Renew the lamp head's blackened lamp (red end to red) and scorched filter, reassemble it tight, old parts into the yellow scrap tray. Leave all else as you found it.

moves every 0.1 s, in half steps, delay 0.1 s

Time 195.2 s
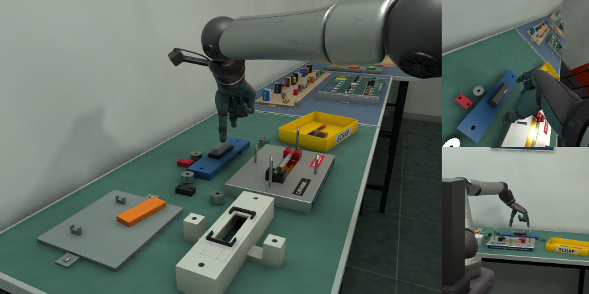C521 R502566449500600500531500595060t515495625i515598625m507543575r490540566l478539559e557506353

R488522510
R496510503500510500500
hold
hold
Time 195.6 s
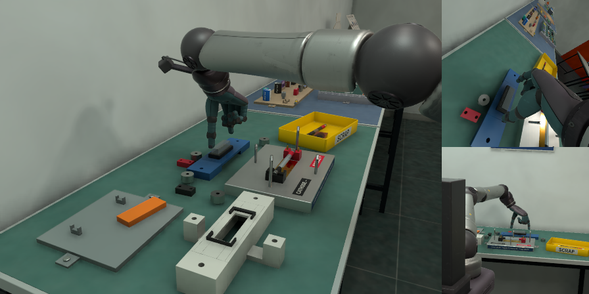C521 R499570451500600500545500589060t515495625i515598625m507543575r490540566l478539559e553517363

hold
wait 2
R502512502t500504500i500495500
R503524504
R503532504i500495500
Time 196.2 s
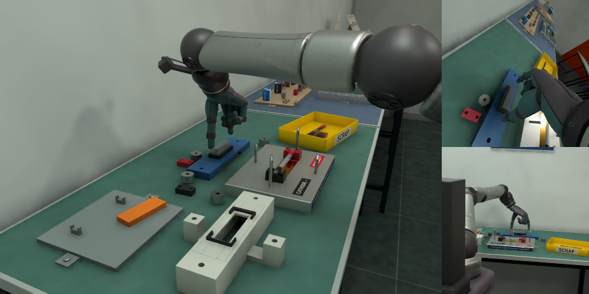C521 R499572451500600500545500589055t515498625i515594625m507543575r490540566l478539559e553518363

R502526502t500503500i500495500
R502516500t500503500i500495500
Ri500495500
Rt500503500i500495500
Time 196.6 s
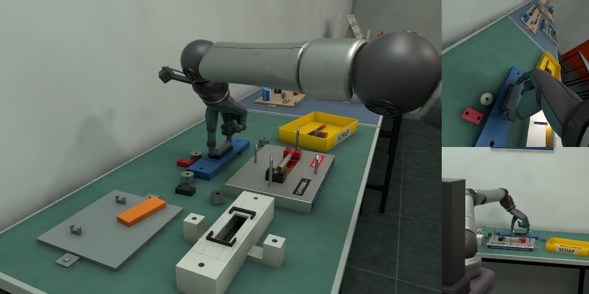C521 R499576451500600500545500589049t515502625i515588625m507543575r490540566l478539559e552519362

Ri500495500
Rt500503500i500495500
Ri500495500
Ri500495500
Rt500503500i500495500
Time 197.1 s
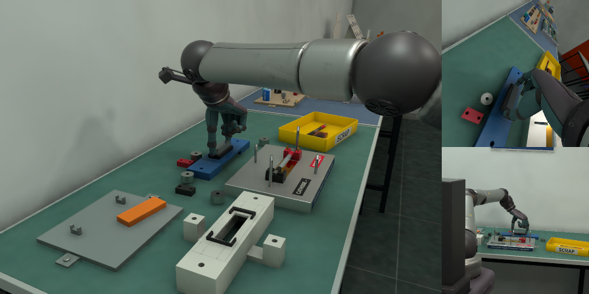C521 R499576451500600500545500589044t515504625i515583625m507543575r490540566l478539559e552519362

Ri500501500
Ri500501500
Rt500503500
hold
Rt500503500
Rt500502500i500496500
Rt500512500i501486499m500500497r500500498l501500499
R504500501t501521498i502478497r500500497l501500497
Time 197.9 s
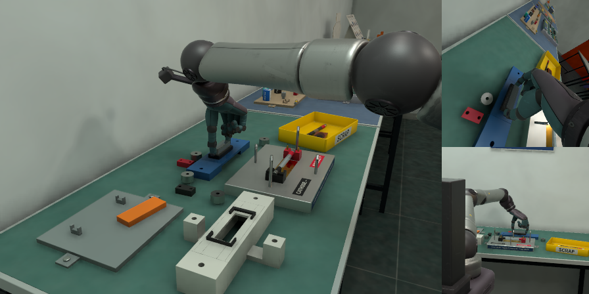C521 R499576451500600500545500589040t515507625i515582625m507543574r490540566l479539559e552519362

R504500501t501525497i502476496m500500497
Rt501526496i502475495m500500497r500500497
Rm500500497r500500497l501501498
Rm500500497l501501498
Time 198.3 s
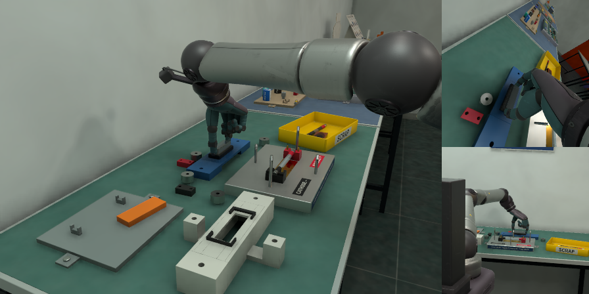C521 R499576451500600500545500589039t515508624i514581625m507543570r490540562l479539556e552519362

Rm500500497r500500497l500501498
hold
R504488499m500500497r500501497l500500498
R504470499
R511462496m500500497r500501498l500501498
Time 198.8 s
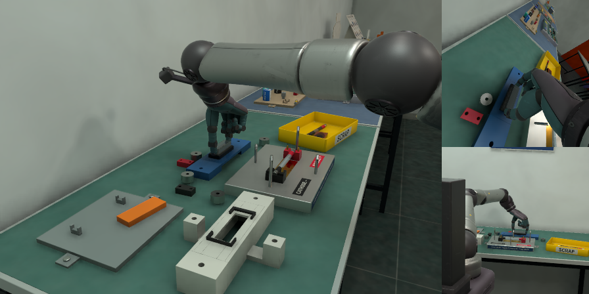C521 R499575451501600500545500589039t515508624i514580625m507544566r490541559l479540553e553518362

R530472488500498502500
R542496482
R545516482500496500500m500501499r500501499l500501499e501474449
R534524486
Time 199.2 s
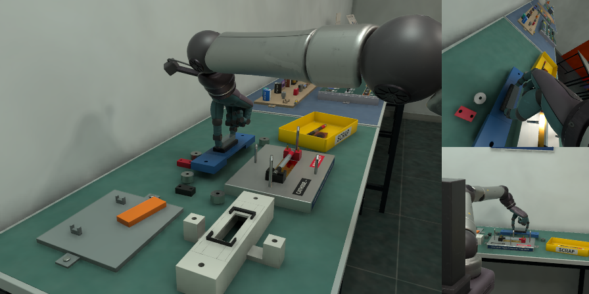C521 R504572449500600500544500590039t515508624i514580625m507544564r490541557l478541552e554512356

R519524494
R508514499t500525497i504474495m500501499r499501499
hold
R504502499
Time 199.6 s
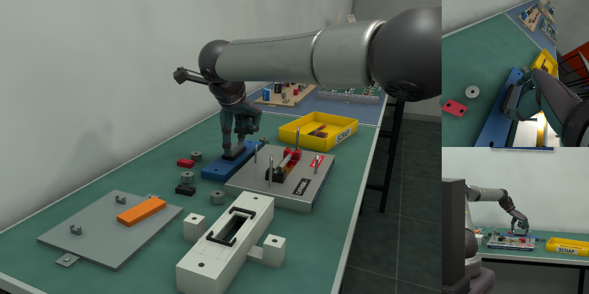C521 R507576448500600500543500590039t515508624i515580625m507545563r490542556l478542551e553512353

hold
hold
hold
R502496500t500519498i501481497
R502490500t500507500i500493500
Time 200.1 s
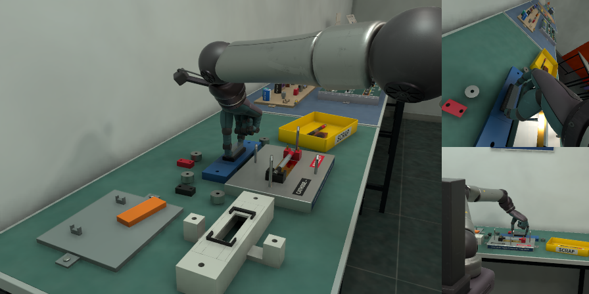C521 R507576448500600501543499590040t515508624i516581625m507545562r489543556l478542551e553512353

R502478502t500499500i500501500
R502468502t500497500i500503500
R502472502t501495500i501505500
Rt500491500i500512500m500499505r500500503l501498503
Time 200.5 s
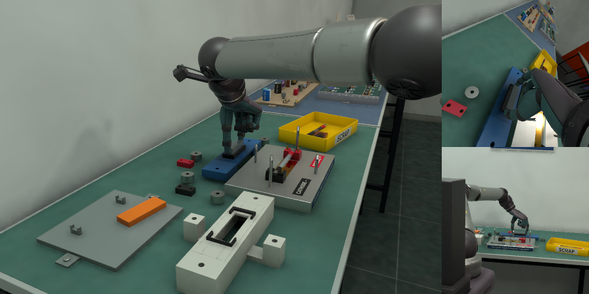C521 R507573448500600500543499590043t515506624i515583626m507545562r489543556l478542551e554511353

Rt500495500i500510500m500498507r500499504l500499503
Rt500498500i499506500m500499508r501498507l501498505
Rm500500506r500499504l500499503
R502498500500498500500t500505500i500495500m500500505r500499506l501499505
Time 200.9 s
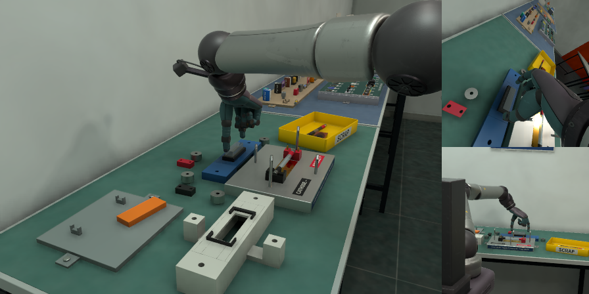C521 R507571448500600500543500590053t515500624i515593626m507543569r490541560l478540554e554511353

R493492497500486500500t500505500i500491500
R483484495500468500500t500505500
R468484492498442500500t500505500i500497500
R455490490498422500500t500501500
